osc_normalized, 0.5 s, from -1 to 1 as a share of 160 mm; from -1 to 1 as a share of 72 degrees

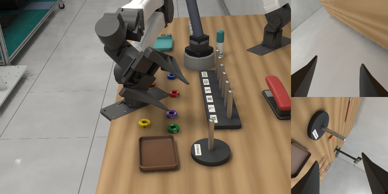R 255 -320 115, 94 5 -33, 24 57 78, 75. L 354 243 113, 88 -44 -19, 23 72 -66, 75. Camera 844 -809 549, -71 50 -50, 60 80 -6

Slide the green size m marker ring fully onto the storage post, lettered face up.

[-0.061, 0.054, -0.085, 0.371, 0.292, -0.227, -0.28, 0.000, 0.000, 0.000, 0.000, 0.000, 0.000, -1.00]
